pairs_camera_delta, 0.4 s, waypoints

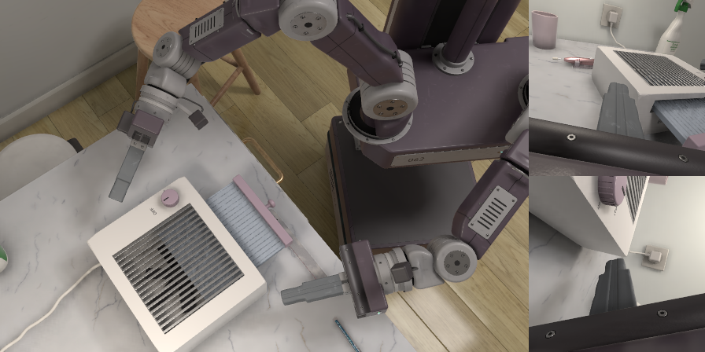R -252 30 959, -38 92 -6, 20 2 -98, 0. L 40 193 890, -97 24 5, -21 -90 39, 0. Camera 1733, 0 -41 -91

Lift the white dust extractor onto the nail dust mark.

R: position x=-13 y=+27 z=+20 rotation rx=+0.0 ry=+0.2 rz=+0.5 | L: position x=-26 y=+10 z=+28 rotation rx=-0.8 ry=-0.1 rz=-0.5
